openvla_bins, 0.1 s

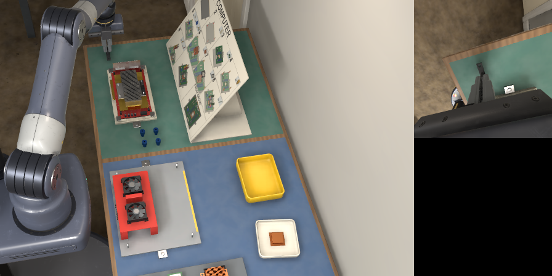R -327 -297 1956, -6 59 80, 97 -14 18, 4. Base. Camera 2269, 6 -59 -80

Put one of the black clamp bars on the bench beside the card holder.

128 129 129 128 128 128 0 128 128 128
